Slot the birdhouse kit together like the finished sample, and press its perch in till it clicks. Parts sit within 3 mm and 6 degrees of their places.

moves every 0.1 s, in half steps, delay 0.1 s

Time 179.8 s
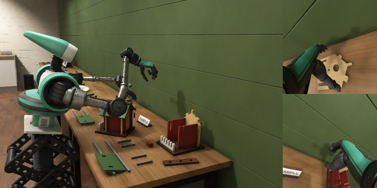C513 R515561619525596515591472529027t515525624i524567625m506567625r491540566l479539559e471592556 L478631735499600503435502424096t515527614i521379614m504379615r487378612l471382591e377579708

R500494508515522527500r499500500e506468509
R501494510515522525500e507466504
R499492511515522525500e508464500
R500494508515522527500e512462489
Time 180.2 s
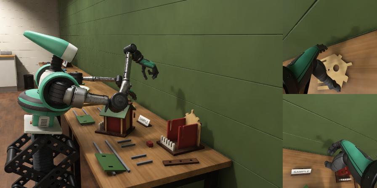C513 R515560621509597524599488511028t515525624i524568625m506568625r490540566l479539560e472585558 L478631735499600503435502424096t515527614i521379614m504379615r487378612l471382591e376579708

R500494508517522527500e511458481
R500492508517522527500e510460481
R498492509517522527500e507464488 L500498500
R498496509515522527500e504470491
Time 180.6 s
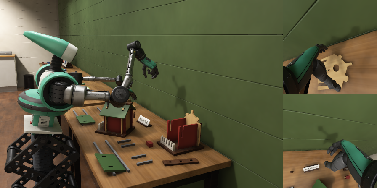C513 R514559624494594535599508494027t515525624i524568625m506568625r490540566l479539560e474576555 L478631735499600503435502424096t515527614i521379614m504379615r487378612l471382591e376579708

R501494510515520525500e502474493
R500494508517520525500e501480498
R498496507514518523500e501486498
R497496505510514516500
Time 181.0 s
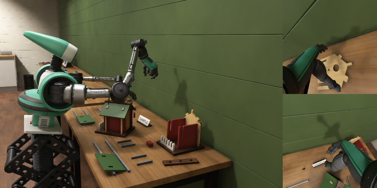C513 R513558626483587547594529481027t515525624i524568625m506568625r490540566l479539560e475571554 L478631735499600503435502424096t515527614i521379614m504379615r487378612l471382591e377579708

R499498504506508509500e500494500
hold
R500498498500500502500
hold
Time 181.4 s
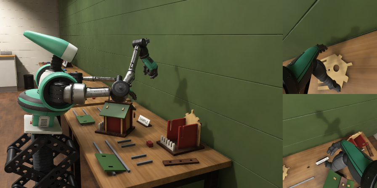C513 R513557627481584551591535477027t515525624i524568625m506568625r490540566l479539560e475569554 L478630735499600503435502424096t515527614i521379614m504379615r487378612l471382591e377579708

R500500500500500500500
L500506498
L497522497502500500500
L497536497
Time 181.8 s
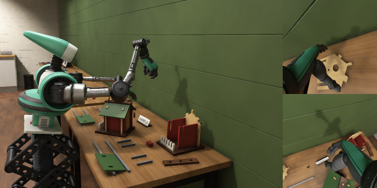C513 R513557627480584551591535477027t515525624i524568625m506568625r490540566l479539560e475569554 L478632735499600504435502424096t515527614i521379614m504379615r487378612l471382591e377579708

L497538497502500501500
L500534498
L498530499
L498524500
